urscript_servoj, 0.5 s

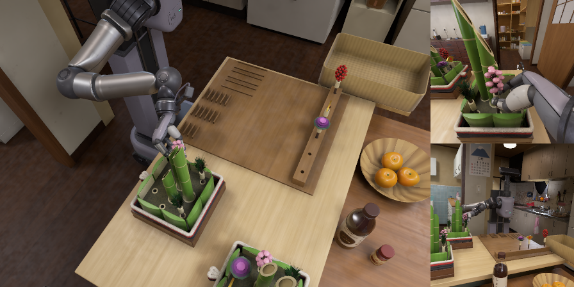R joints 143 107 43 124 21 93 -37, 427 -493 152, 73 -27 -63, -35 -94 0, 2, tips 13 28 104, 13 48 105, 6 38 53, -8 36 47. Torso joints 692. Base. Camera 733 -823 851, -29 48 -83, 89 46 -4
servoj([2.4944, 1.8670, 0.7443, 2.1639, 0.3690, 1.6219, -0.6512])
rq_move(248)
set_thumb([0.013, 0.028, 0.104])
set_index([0.013, 0.048, 0.105])
set_middle([0.006, 0.038, 0.053])
set_ring([-0.008, 0.036, 0.047])
set_torso([0.692])
set_base([0.000, 0.000, 0.0000])

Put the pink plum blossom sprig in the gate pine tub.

servoj([2.4763, 1.8809, 0.7140, 2.1635, 0.3388, 1.5907, -0.6125])
rq_move(255)
set_thumb([0.013, 0.037, 0.101])
set_index([0.014, 0.040, 0.102])
set_ring([-0.009, 0.036, 0.047])
